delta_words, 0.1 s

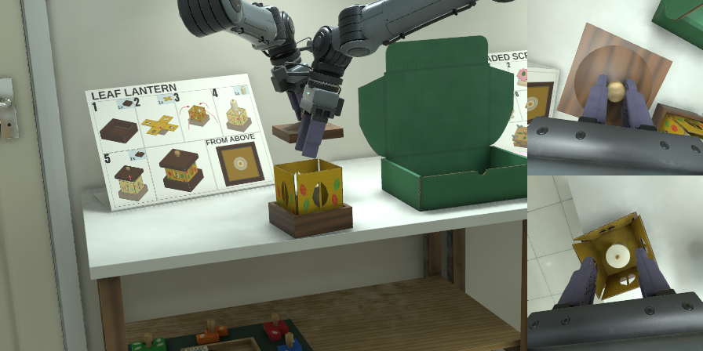R 67 320 1556, -30 95 -6, -18 0 98, 52. L 80 291 1799, 28 95 16, 49 0 -87, 23. Base. Camera 481, -1 23 97, 100 6 0

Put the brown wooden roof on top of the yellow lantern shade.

R right 1 up 2 near 10 tipaway 0 L near 10 tipaway 0 close 22
